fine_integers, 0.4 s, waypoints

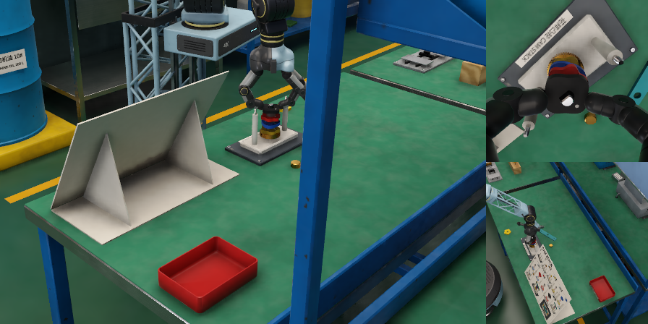R 515 -418 964, 2 2 -100, 87 49 3, 37, tips 0 -32 158, 30 117 163, 0 28 160, -30 121 161. Base. Camera 1174 -1846 1640, -41 78 -47, 88 47 2
51471,-41814,96375,15759,27120,424,3653,0,-3160,15784,3034,11667,16329,0,2823,16009,-3034,12064,16066,0,0,0

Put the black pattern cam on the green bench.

51473,-41805,99784,15759,27120,423,2153,0,-2453,15587,3034,11153,16694,0,1725,15609,-3034,11673,16342,-1,-8,0
